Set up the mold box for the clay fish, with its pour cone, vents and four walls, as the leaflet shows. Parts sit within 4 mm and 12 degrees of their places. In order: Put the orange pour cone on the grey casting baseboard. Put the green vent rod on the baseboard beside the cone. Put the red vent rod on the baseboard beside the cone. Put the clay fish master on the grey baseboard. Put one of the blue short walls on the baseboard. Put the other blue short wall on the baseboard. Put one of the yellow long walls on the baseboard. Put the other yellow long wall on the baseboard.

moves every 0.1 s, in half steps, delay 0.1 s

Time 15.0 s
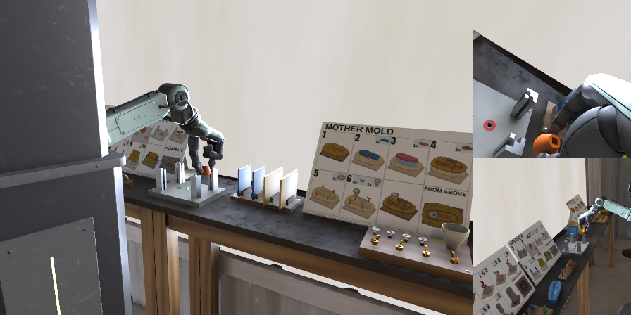C513 R470567507502600503568496573013t520533648i520578650m508553577r487550569e393531419

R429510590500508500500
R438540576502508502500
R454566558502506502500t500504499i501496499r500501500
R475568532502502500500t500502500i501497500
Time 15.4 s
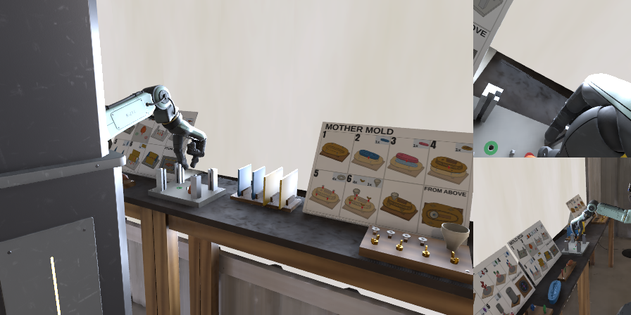C513 R456573525502600502573497568001t521542646i522570648m508554576r487551567e393530426

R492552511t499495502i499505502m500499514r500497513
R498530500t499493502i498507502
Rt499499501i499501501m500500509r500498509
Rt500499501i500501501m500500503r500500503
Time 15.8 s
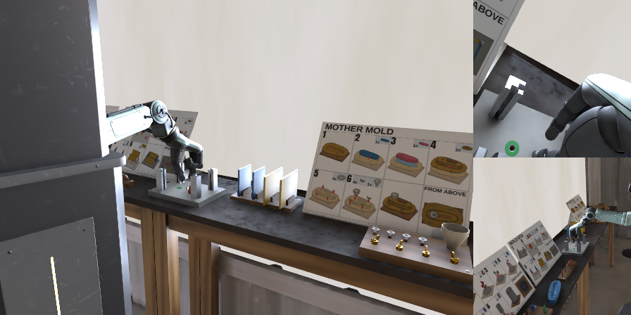C513 R453582528502600502573497568006t520538648i521575650m508552588r487548579e392530427

Rt500501500
Rt500502500i500499500m500500501r499500500
R503496494495500495500t500498500i500502500r500500499
R509492487490500490500t500490501i499509500
R511490486488500487500t500485501i499514500r501500500
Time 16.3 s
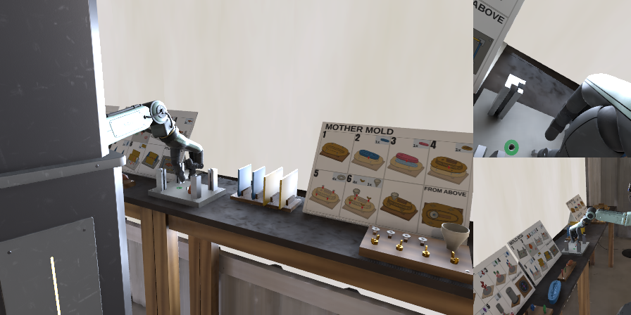C513 R454582528504600501573496568004t520540648i521574650m508552590r486548579e392530427

R511492486486500487500t500487500i499512500r500500501
R509492485486498487500i499507500
R509490485486498489500
R509492483486500489500
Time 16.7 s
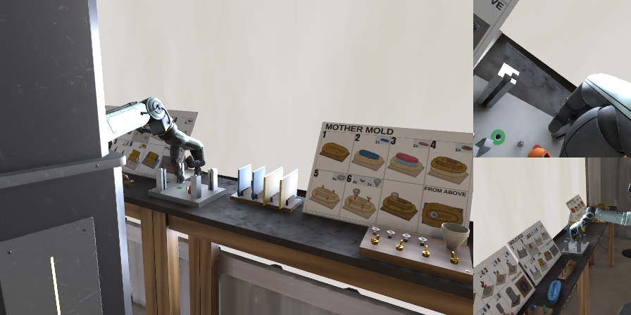C513 R456580524513599492572496569027t519524649i520588650m508553590r487548580e391530428

R511492486488500489500
R506496491493500493500
hold
R500500500
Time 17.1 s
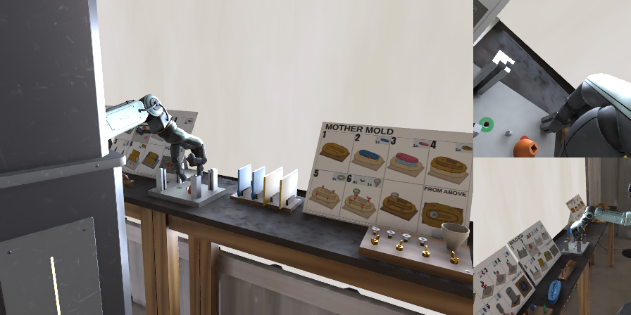C513 R459578521520597484572496569028t519524649i520589650m508553590r487548580e391530429

hold
R500502500
R500518500
R500534500
R502542500
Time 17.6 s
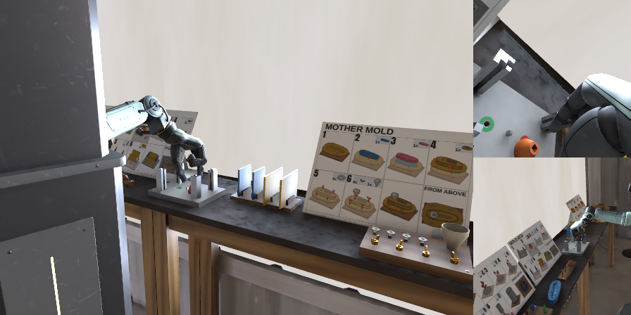C513 R459580521520597484572496569028t519524649i520589650m508553590r487548580e391530429

R502544500
R500534500
R500520500
R500510500500500500500
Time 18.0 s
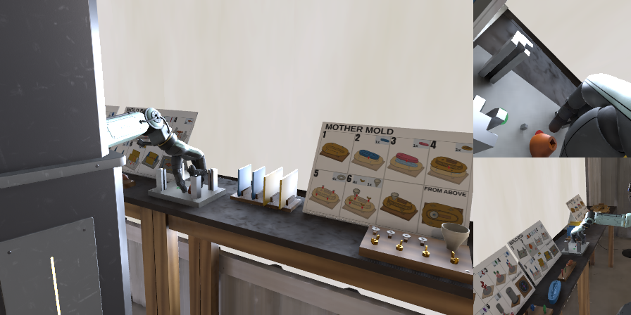C513 R459589521520596483572497569028t519524649i520589650m508553590r487548580e391530429

hold
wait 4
R500502498
hold
hold
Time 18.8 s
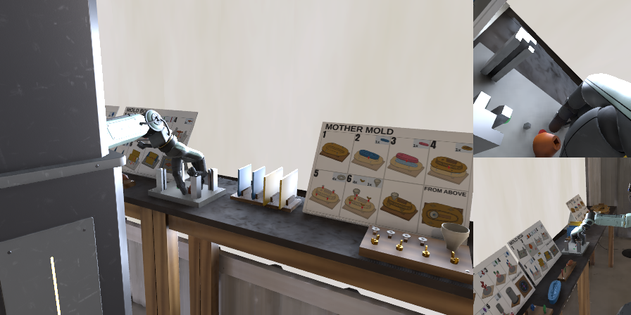C513 R459590521520597483572497569028t520524648i520589650m508553590r487548580e391530429

Rt500504500i500495500
R500504498t500507500i500492500
Rt500510500i501489500
Rt500512500i501489500
Rt501511500i501493500
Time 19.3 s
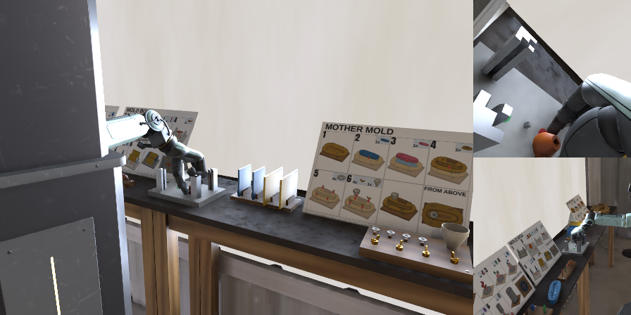C513 R459590521520597483572497569017t519530649i520579650m508553590r487548580e391530429

Rt501500500i500497499
R500504500t502503499i501494498m500500498r500500498
Rt502507498i501490497m500499496r500500496
Rt502509497i501489497
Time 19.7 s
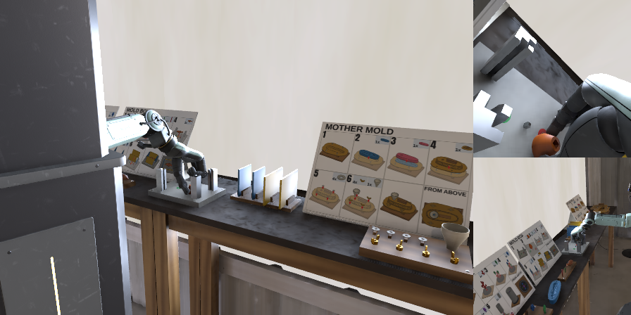C513 R459590521520597483572497569014t518531649i521577650m508553589r487548579e391530429

R498500500t503512497i502488497m500500496r500500496
R498484500m500500496r500500497
R498468502500494500500t502509498i502490498m500500496r500500497
R495466507502482500500t500506499i500494499m500500496r500501497
